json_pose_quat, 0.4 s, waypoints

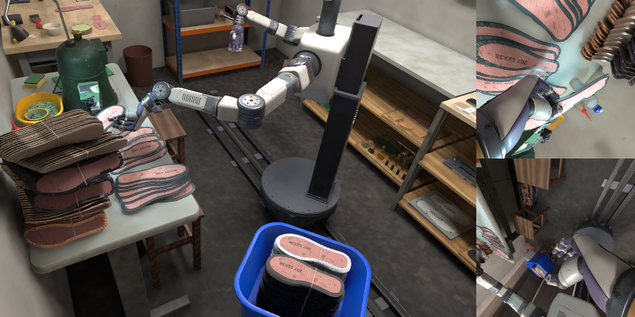R 534 -114 913, -41 91 2, 12 7 -99, 47, tips 15 16 125, 21 78 126, 5 78 125, -13 78 121, -28 80 109. L 598 739 917, 83 56 2, 6 -12 99, 0, tips 15 -38 125, 21 -53 126, 4 -52 125, -13 -50 122, -28 -50 109. Base. Camera -250 1540 1706, 30 -70 -65, -90 -44 6
{"right": {"position": [0.534, -0.114, 0.913], "rotation": [0.706, -0.674, -0.195, 0.103], "gripper": 0.047, "thumb": [0.015, 0.016, 0.125], "index": [0.021, 0.078, 0.126], "middle": [0.005, 0.078, 0.125], "ring": [-0.013, 0.078, 0.121], "little": [-0.028, 0.080, 0.109]}, "left": {"position": [0.598, 0.739, 0.917], "rotation": [0.290, 0.370, 0.596, 0.651], "gripper": 0.000, "thumb": [0.015, -0.038, 0.125], "index": [0.021, -0.053, 0.126], "middle": [0.004, -0.052, 0.125], "ring": [-0.013, -0.050, 0.122], "little": [-0.028, -0.050, 0.109]}, "base": [0.000, 0.000, 0.000]}

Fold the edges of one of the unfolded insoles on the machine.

{"right": {"thumb": [0.015, 0.016, 0.124], "ring": [-0.013, 0.078, 0.122]}, "left": {"position": [0.597, 0.739, 0.917], "thumb": [0.015, -0.050, 0.121], "index": [0.020, -0.045, 0.123], "middle": [0.004, -0.051, 0.124], "ring": [-0.012, -0.047, 0.121]}, "base": [-0.001, 0.000, 0.000]}
